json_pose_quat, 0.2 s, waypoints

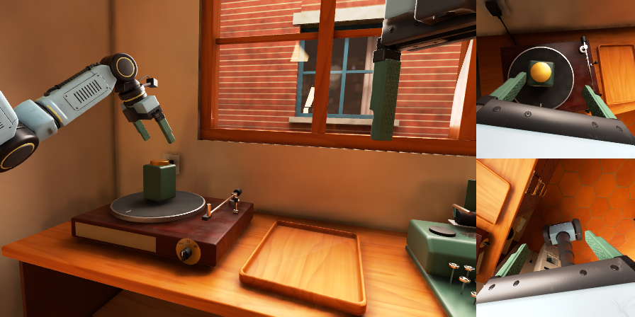R 421 6 352, 0 0 -100, 0 -100 0, 110. L 324 701 298, 49 22 -84, 41 -91 1, 110. Camera 177 -103 354, 45 88 -14, 89 -45 4
{"right": {"position": [0.421, 0.006, 0.352], "rotation": [0.000, -1.000, 0.000, 0.000], "gripper": 0.110}, "left": {"position": [0.324, 0.701, 0.298], "rotation": [0.057, -0.937, -0.204, -0.276], "gripper": 0.110}}

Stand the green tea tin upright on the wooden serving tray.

{"right": {"position": [0.422, 0.006, 0.352]}, "left": {"position": [0.313, 0.727, 0.285], "rotation": [0.066, -0.929, -0.220, -0.290]}}
